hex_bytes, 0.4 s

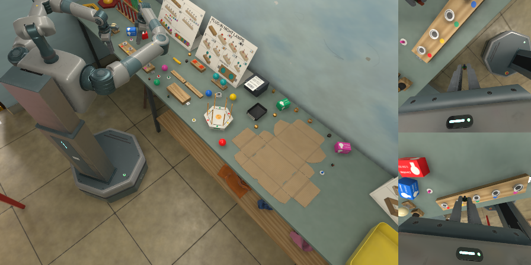R -429 1265 1536, -33 94 -9, 24 -1 -97, 15. L -600 1269 1439, 0 100 0, 11 0 -99, 15. Base. Camera 1364, 1 85 52, 100 -1 0

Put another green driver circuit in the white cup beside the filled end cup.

5324E399D725802566FF77FA7FD800800800800FFF800800800
